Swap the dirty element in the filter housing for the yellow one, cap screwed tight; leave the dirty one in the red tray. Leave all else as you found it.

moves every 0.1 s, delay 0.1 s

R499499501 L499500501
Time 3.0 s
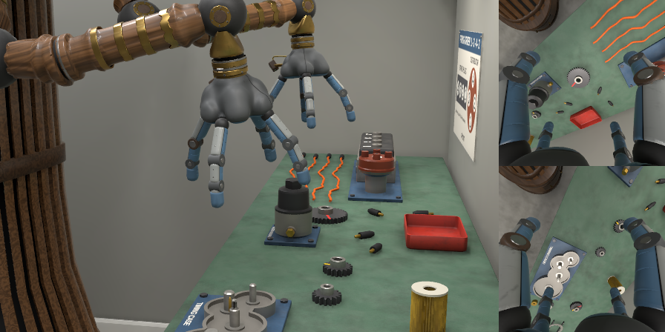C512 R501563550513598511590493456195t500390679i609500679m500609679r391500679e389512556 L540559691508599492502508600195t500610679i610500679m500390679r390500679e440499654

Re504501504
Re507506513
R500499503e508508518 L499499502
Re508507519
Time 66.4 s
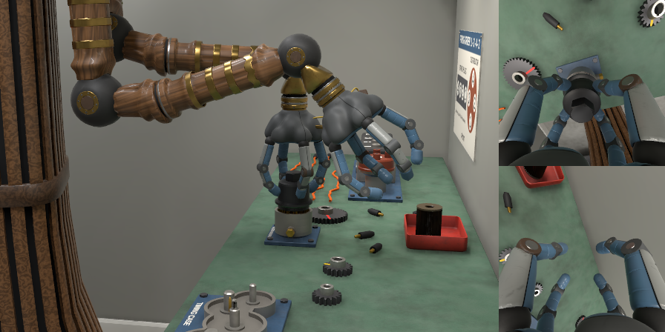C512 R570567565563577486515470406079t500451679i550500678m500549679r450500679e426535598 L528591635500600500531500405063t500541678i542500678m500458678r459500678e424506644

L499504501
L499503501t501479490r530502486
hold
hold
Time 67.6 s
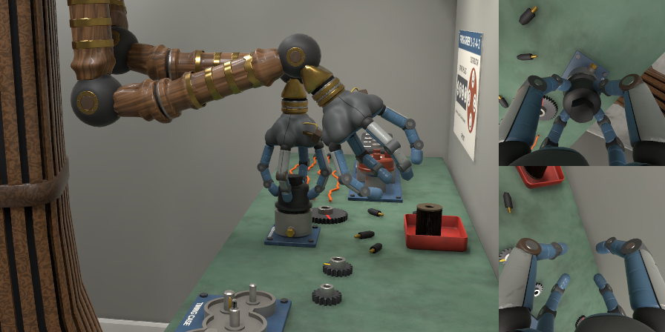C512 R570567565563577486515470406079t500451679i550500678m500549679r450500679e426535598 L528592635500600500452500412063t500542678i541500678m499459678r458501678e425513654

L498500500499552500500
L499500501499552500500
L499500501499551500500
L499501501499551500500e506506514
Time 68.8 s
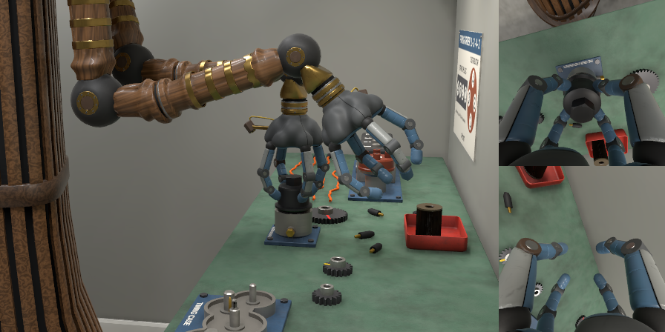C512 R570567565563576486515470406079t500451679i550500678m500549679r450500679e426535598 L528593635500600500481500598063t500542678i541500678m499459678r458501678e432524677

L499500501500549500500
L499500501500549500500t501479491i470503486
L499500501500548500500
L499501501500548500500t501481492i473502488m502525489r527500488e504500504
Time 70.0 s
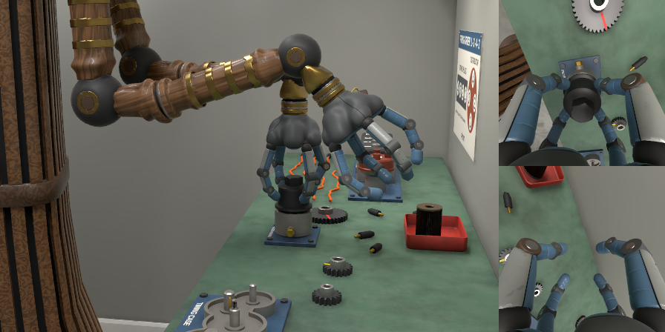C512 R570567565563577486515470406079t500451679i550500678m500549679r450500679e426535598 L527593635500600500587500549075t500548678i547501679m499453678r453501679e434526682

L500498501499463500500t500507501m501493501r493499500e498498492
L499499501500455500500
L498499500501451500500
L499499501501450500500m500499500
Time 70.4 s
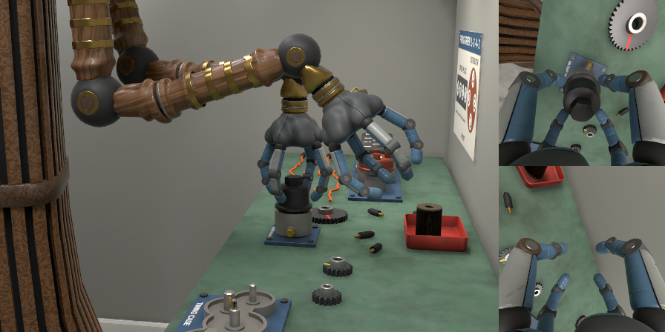C512 R570567565563577486515470406079t500451679i550500678m500549679r450500679e426535598 L528592635500600500540500592090t500555679i555501679m500446679r445500679e433525680

L499499500500450500500i500499500e497496488
L499499500500450500500
L499499500500450500500
L499500502500449500500e496496488
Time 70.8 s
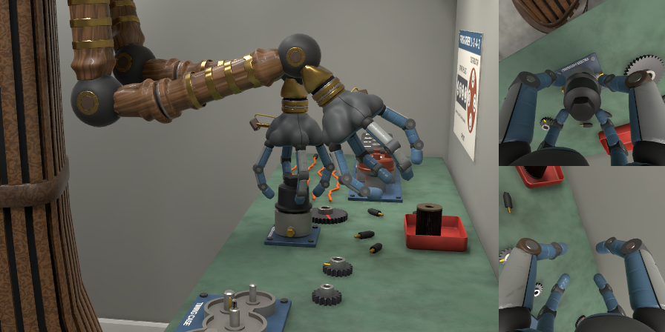C512 R570567565563577486515470406079t500451679i550500678m500549679r450500679e426535598 L528592635500600500464500593090t500555679i555500679m500445679r446500679e431524675

L499499502500449500500
L498499500500450500500
L498499501500450500500e496494485
L499499501500450500500
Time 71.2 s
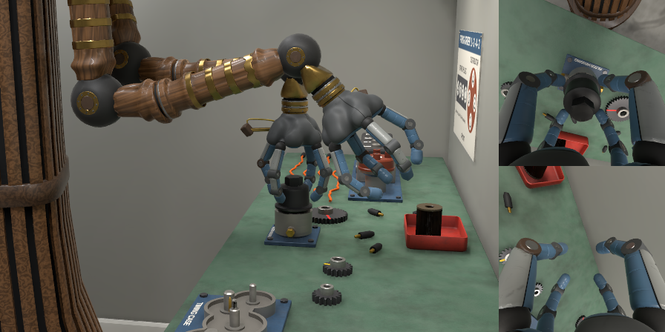C512 R570567565563577486515470406079t500451679i550500678m500549679r450500679e426535598 L528592635500600500413500550090t500555679i555500679m500445679r446500679e430523672

L499499500500450500500
L499499501501449500500
L499499501501448500500e497489480
L498499500500448500500
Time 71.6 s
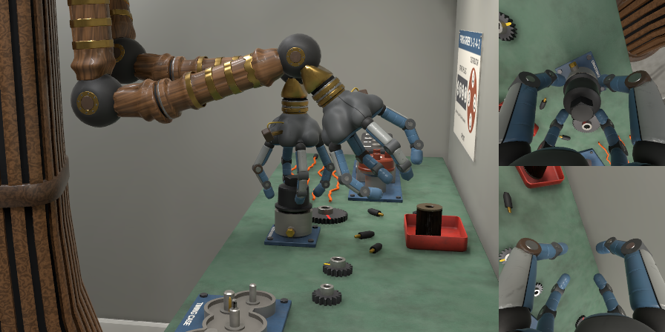C512 R570567565563576486515470406079t500451679i550500678m500549679r450500679e426535598 L528592635500600500406500465090t500555679i555500679m500445679r446500679e427519663

L498499500500448500500
R498499501 L499499501500447500500e498487478
L499499501500447499500
L499499501501447500500
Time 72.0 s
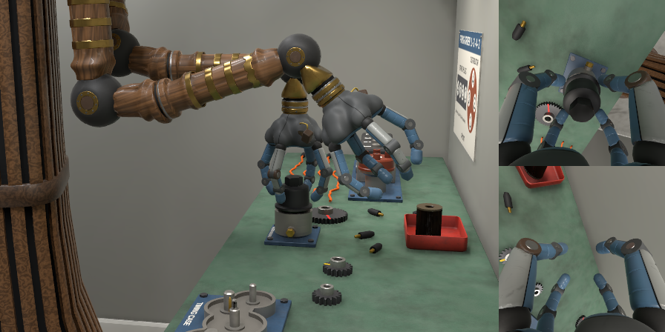C512 R570567565563577486515470406079t500451679i550500678m500549679r450500679e426535598 L528592635500600499452499412090t500555679i555500679m500445679r446500679e426515656

L499499501501448500500e501482476
L499498501501448500500
L499498500500448500500
L499499500500447499500
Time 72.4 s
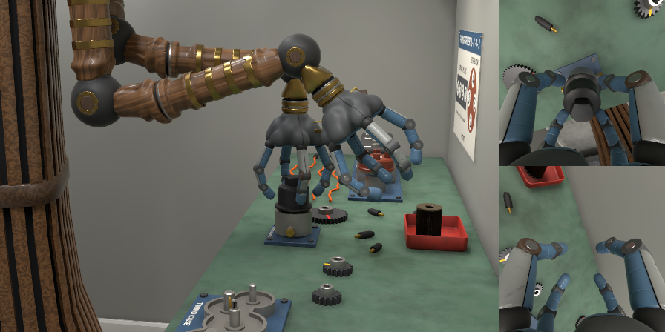C512 R570567565563577486515470406079t500451679i550500678m500549679r450500679e426535598 L528592635500600499540500408090t500555679i555500679m500445679r446500679e425506644

L498499501501449500500t500496500i497500500m500503500r504500500
L498499501501457500500t500490500i492500500m500509500r509500500
L499499501500468500500t500487500i489500500m500512500r512500500
L499499500500484500500t500487500i489500500m500512500r512500500
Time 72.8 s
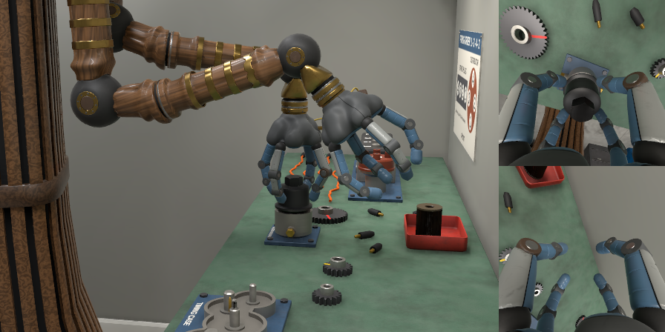C512 R570567565563576486515470406079t500451679i550500678m500549679r450500679e426535598 L528592635500600499588500452074t500546679i549500679m500452679r453500679e426499637

Lt500487500i489500500m500512500r512500500
L499499501501500499500t500500499i489500500m500507500r505500500
Lt500493496i493501497m500509496r508500496
L498500501500500500500t500485492i481501491m500521490r520500490
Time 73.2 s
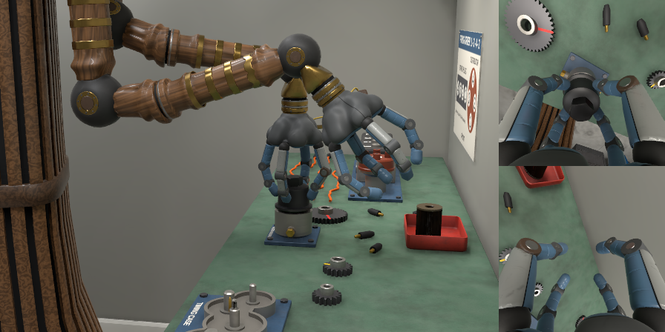C512 R570567565563577486515470406079t500451679i550500678m500549679r450500679e426535598 L528592635500600500590500456066t500543680i543500680m500457680r458500680e425499637

L499500501500503500500t500476489i471500485m500531484r532500484
L499499501500515500500t500475490i469499486m500532485
L499498501500529500500t500476490i470500486
L499498501500541500500t500477490
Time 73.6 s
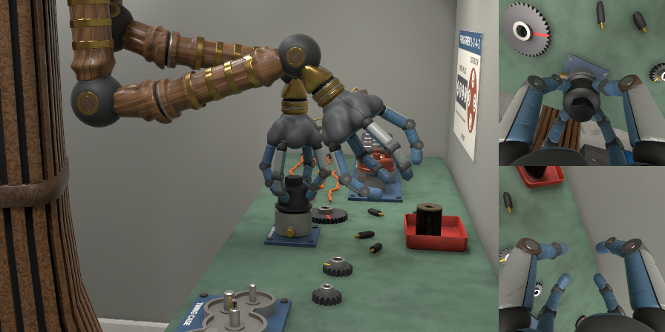C512 R570567565563577486515470406079t500451679i550500678m500549679r450500679e426535598 L528593635500600500577500437063t500541679i542499678m500458679r459500678e425501639

L499498501500549500500r531500485
L499498501499552500500e501515518
L499498501499552500500
L499499501500552500500
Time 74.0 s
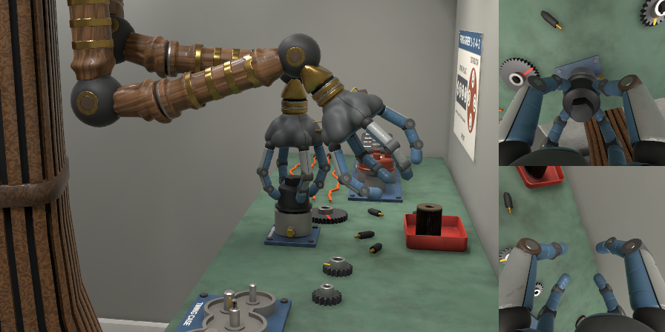C512 R570567565563576486515470406079t500451679i550500678m500549679r450500679e426535598 L528593635500600500521500402063t500541678i542499678m500458679r459500678e425507645

L499498501500552500500
L499498502500552500500
L499499502499552500500e505512519
L499498501499552500500
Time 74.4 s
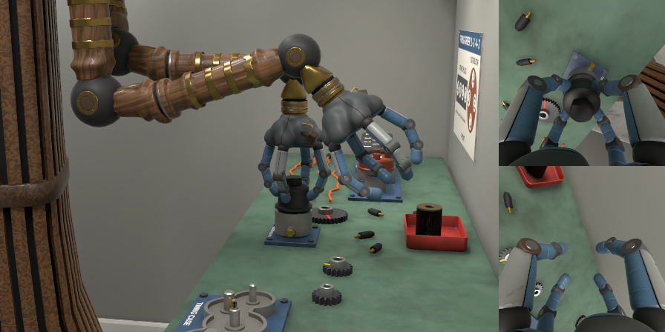C512 R570567565563577486515470406079t500451679i550500678m500549679r450500679e426535598 L528593635500600500437500423063t500541678i542500678m500458679r459500678e425516657

L500498501500551500500
L500498501500551500500
L500498501500552500500e506507515
L500498501499552500500
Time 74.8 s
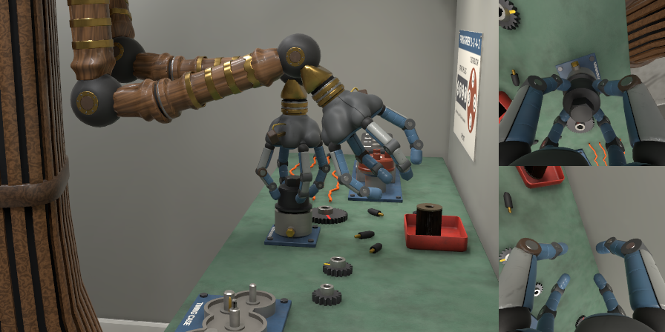C512 R570567565563577486515470406079t500451679i550500678m500549679r450500679e426535598 L528593635500600501400500491063t500541678i542500678m500458679r459500678e428520666

L500498501499552500500
L500498501500552500500e506504512
L499498501500552499500
L499498500499551500500
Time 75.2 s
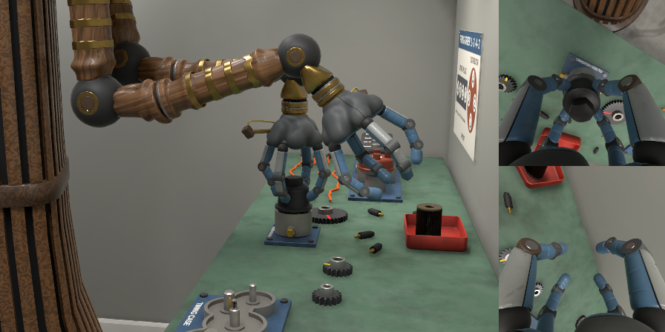C512 R570567565563577486515470406079t500451679i550500678m500549679r450500679e426536598 L528593635500600500424500565063t500541678i542500678m500458679r459500678e430523672

L500498500500549500500
L499498500500549500500e506500506
L499498500500549500500
L499499500500549500500
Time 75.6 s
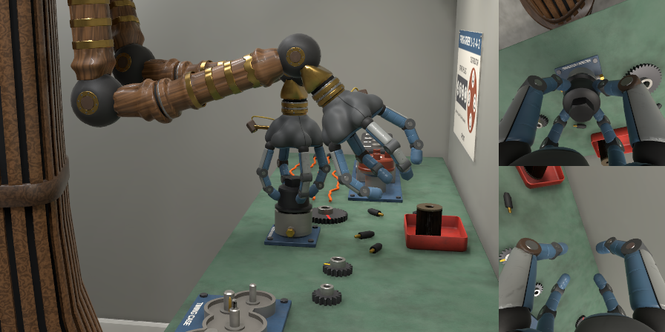C512 R570567565563576486515470406079t500451679i550500678m500549679r450500679e426535598 L528593635500600500480500598063t500541679i542500678m500458679r459500678e431524676

L499499501499550500500
L499498501499550500500e504501506
L499498500500549500500t500480492i473501488m500529487r528500488
L499499500500544500500t500491497i487500495m500514495r513500495
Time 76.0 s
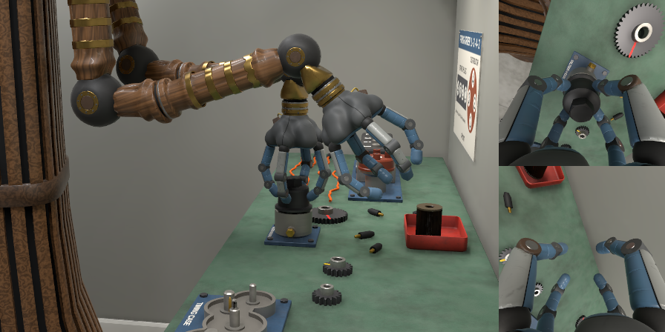C512 R570567565563577486515470406079t500451679i550500678m500549679r450500679e426535598 L528593635500600500561500579063t500541679i542500678m500458679r459500678e434525680

L499499501500536500500t500501500i500499500m500500501r500500501
L499498501500525500500i501500500m500499500r499500500
L498499501499514500500t500501500i501500500m500499500r498500500
L499500501499504500500t500501499i501500499m500498499r498500499
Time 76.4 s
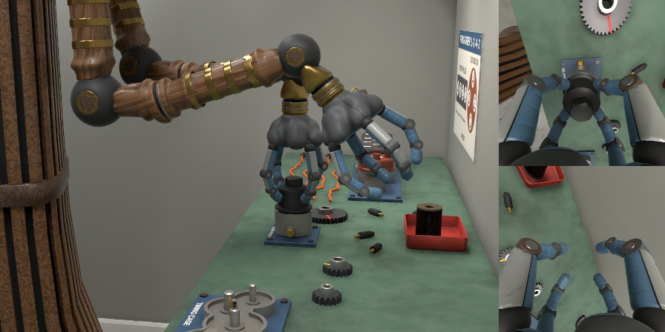C512 R570567565563577486515470406079t500451679i550500678m500549679r450500679e426535598 L528593635500600500587500549068t500543679i544500679m500456679r457500679e435526683

L499500501500496500500t500503499i503500499m500497499r497500499
L498500501500486500500t500511500i510500500m500490500r491500500
L498499501500475500500i511500500m500490500r490500500e498499493
L499499501500464500500i507500501
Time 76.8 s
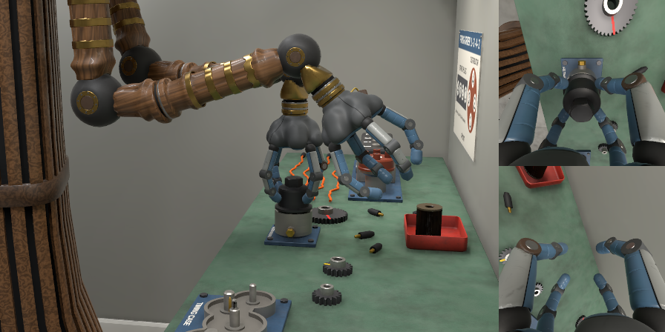C512 R570567565563577486515470406079t500451679i550500678m500549679r450500679e426535598 L528593635500600500576500565084t500552679i552500678m500448679r449500679e434526682

L499499500500455500500m500497500r496500500
L499499501500450500500
L499499501500450500500e497496489
L499499501500450500500
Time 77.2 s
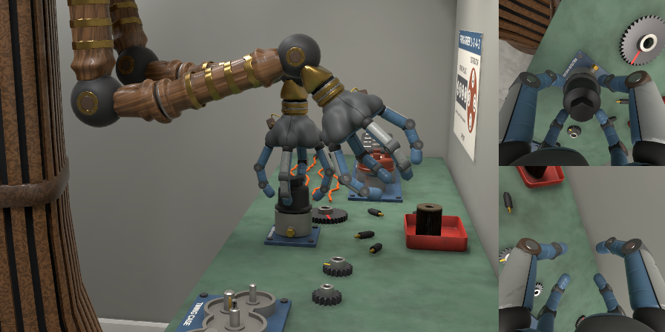C512 R570567565563577486515470406079t500451679i550500678m500549679r450500679e426535598 L528593635500600499513501599089t500554679i555500679m500445679r446500678e432525678

L498499501500450500500
L499499501501450500500e497496487
L499499501500450500500
L498499500500450500500
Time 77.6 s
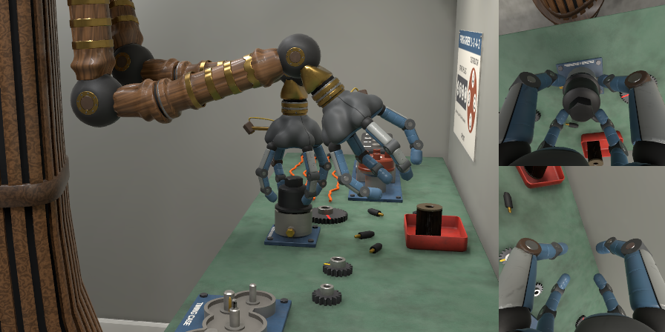C512 R570567565563577486515470406079t500451679i550500678m500549679r450500679e426535598 L528593635500600500448500585089t500554679i554500679m500445679r446500678e431524675

L499499501500450500500e498493485
L499499501500450500500
L498500501500450500500
L499499501500449500500e498492482
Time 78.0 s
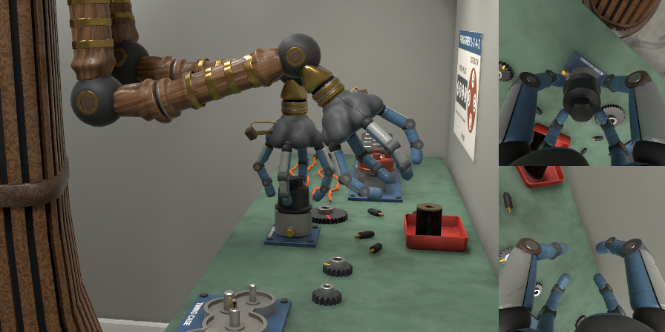C512 R570567565563576486515470406079t500451679i550500678m500549679r450500679e426535598 L528593635500600500403500525089t500554679i554500679m500445679r446500678e429522670

L499499501500448500500
L499499500500448500500
L499499501500448500500e498489480
L498499501500448500500
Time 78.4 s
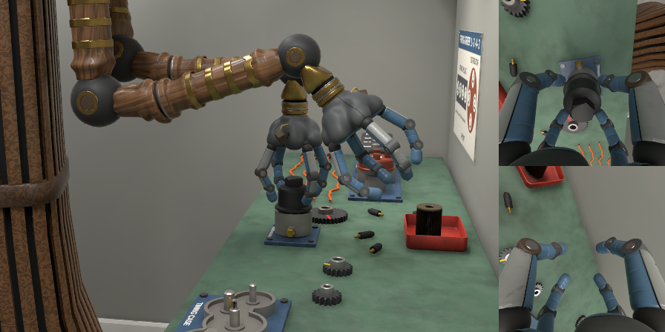C512 R570567565563577486515470406079t500451679i550500678m500549679r450500679e426535598 L528593635500600499415500448089t500554679i554500679m500445679r446500678e427519663

L498499501501447500500
L499498501501447500500
L499498500500448500500e500483476
L499499500500448500500
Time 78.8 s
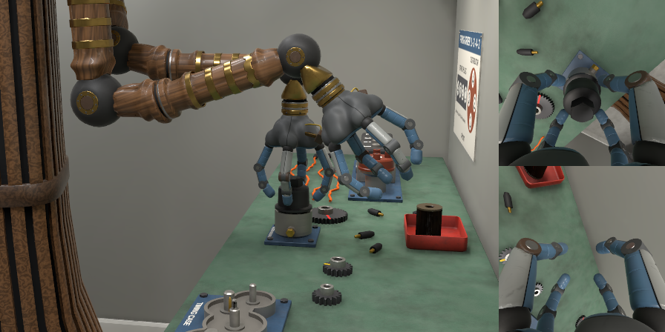C512 R570567565563576486515470406079t500451679i550500678m500549679r450500679e426535598 L528593635500600499489499401089t500554679i554500679m500445679r446500678e425512651

L499499501501447500500
L498499501501447500500
L498499500500448500500
L499499501500450500500t500497500i496500500m500503500r503500500
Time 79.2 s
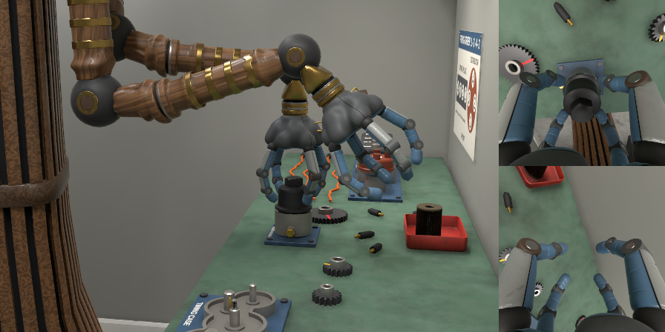C512 R570567565563576486515470406079t500451679i550500678m500549679r450500679e426535598 L528593635500600499557500418089t500554679i554500679m500445679r446500678e425506644

L499499501501457500500t500491500i491500500m500509500r508500500
L499499501501468500500t500488500i488500500m500512500r511500500e504485486
L499499500501483500500t500488500i488500500m500512500r511500500
Lt500488500i488500500m500512500r511500500
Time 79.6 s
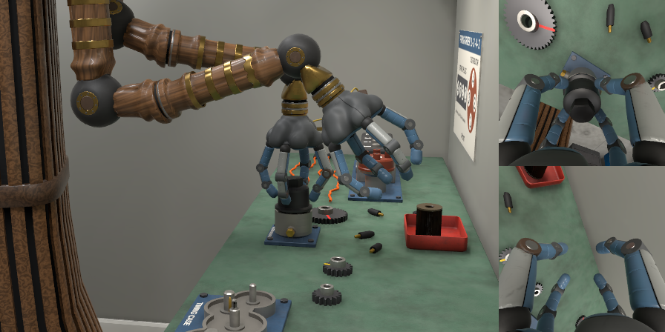C512 R570567565563577486515470406079t500451679i550500678m500549679r450500679e426535598 L528593635500600499593500462071t500545679i545500679m500454679r454500679e426499637

Lt500499500i499500500m500501500
L498499501t500492496i486501494m500514494r511500495
L498500501500504500500t500483492i474501488m500526488r523500490
L498499501500515499500t500476489i466500483m500533484r530499485
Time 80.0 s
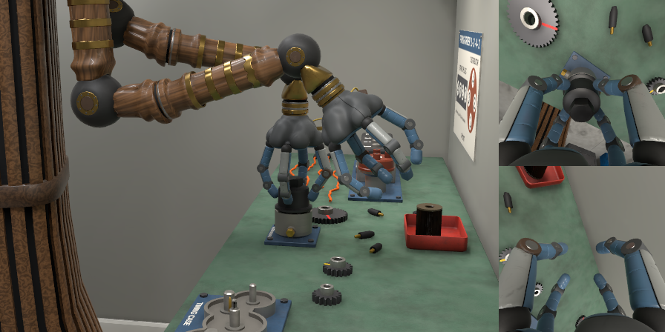C512 R570567565563577486515470406079t500451679i550500678m500549679r450500679e426536598 L528593635500600500593500463066t500543679i543500679m500457679r458501679e426498636

L498498501500529499500t500477490i468500484
L498498501500541500500i468500485
L498498501500549500500t500478490m500531486
L498498501499553500500
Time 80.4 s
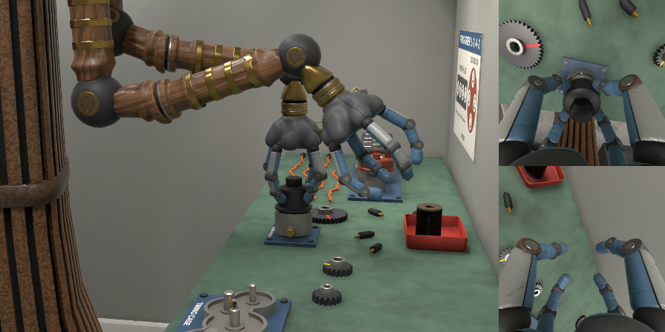C512 R570567565563577486515470406079t500451679i550500678m500549679r450500679e426536598 L528594635500600500557500418064t500542679i542500679m500458678r458500678e424505642

L498498501499554500500
L498498501500553500500
L498498501500553500500
L498498501499553500500e505512520
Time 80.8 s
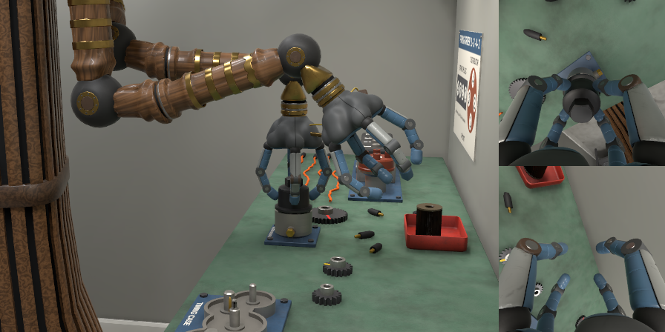C512 R570567565563577486515470406079t500451679i550500678m500549679r450500679e426536598 L528594635500600501489501401064t500541678i542500679m500458678r458500678e424511650

L498498502499553500500
L498498502500553500500
L498498502500553500500
L498498502499553501500e507509516
